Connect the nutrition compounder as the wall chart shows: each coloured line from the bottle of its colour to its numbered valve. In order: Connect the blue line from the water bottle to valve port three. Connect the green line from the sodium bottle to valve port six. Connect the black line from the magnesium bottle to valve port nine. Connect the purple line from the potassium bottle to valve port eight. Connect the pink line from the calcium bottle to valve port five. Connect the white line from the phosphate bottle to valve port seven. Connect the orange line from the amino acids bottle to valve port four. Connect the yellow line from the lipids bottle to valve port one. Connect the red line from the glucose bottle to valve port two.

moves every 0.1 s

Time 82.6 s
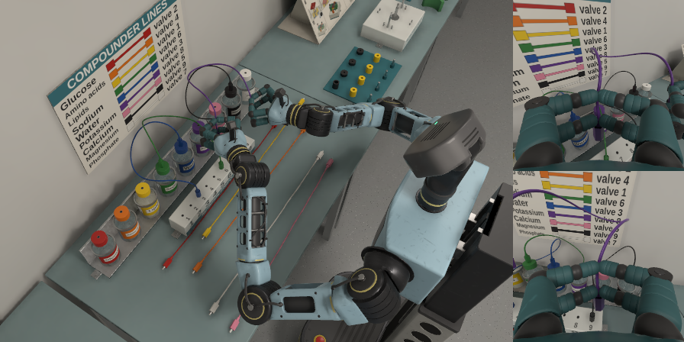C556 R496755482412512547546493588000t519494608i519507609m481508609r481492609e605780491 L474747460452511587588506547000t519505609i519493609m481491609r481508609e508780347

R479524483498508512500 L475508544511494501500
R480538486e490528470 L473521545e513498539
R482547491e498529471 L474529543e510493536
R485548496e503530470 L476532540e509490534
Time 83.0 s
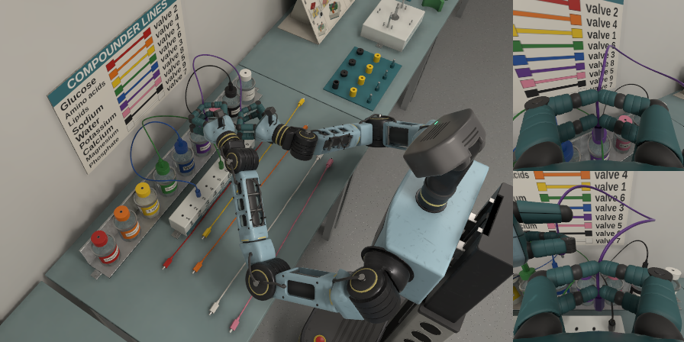C556 R489766478415504553553500585000t519494608i519507609m481508609r481492609e600789481 L464752476448503585585501552000t519505609i519493609m481491609r481508609e513780361

R488544500e505527470 L480530533e510490531
R490539502e505525469 L485527527e510490527
R492532502e504520473 L489522520e508491522
R494526502 L493518514e507492517
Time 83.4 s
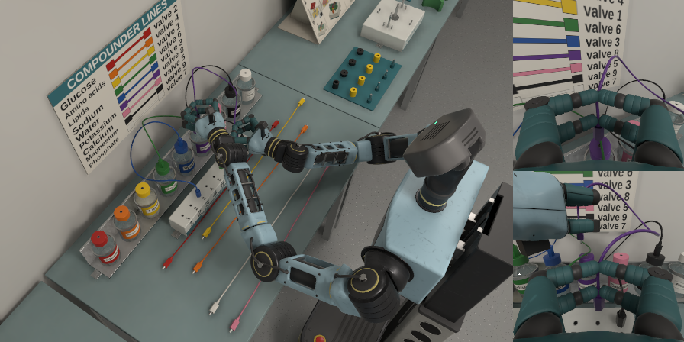C556 R484780479415504553553500585000t519494608i519507609m481508609r481492609e602798471 L457762486448502585585501552000t519505609i519493609m481491609r481508608e516777370

R497516501 L496511508e504494511
hold
Lt500496497i500507495m500506496r500494496
Lt500497498i500505497m500504497r500496498
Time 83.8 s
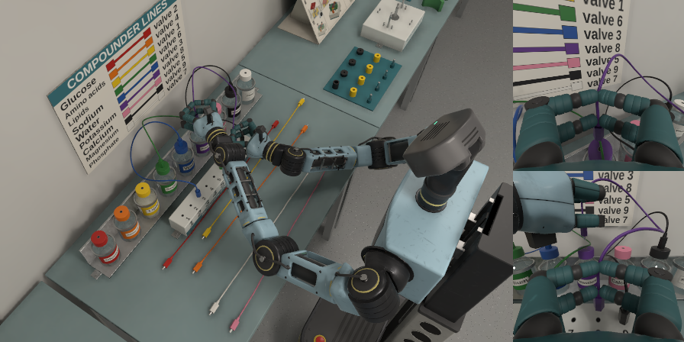C556 R483785479415504553553500585000t519494608i519507609m481508609r481492609e602800469 L456765489448503585585502552000t519505609i519493609m481491609r481508609e517776373

hold
hold
hold
hold
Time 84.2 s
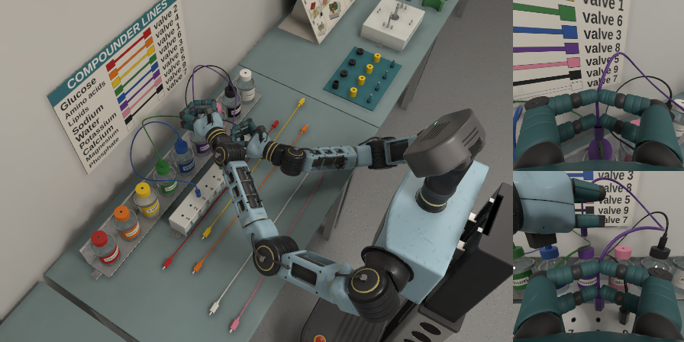C556 R483785479415504553553499585000t519494608i519507609m481508609r481492609e602800469 L456765489448503585585502552000t519506609i519493609m481491609r481509609e517776373

hold
hold
hold
hold
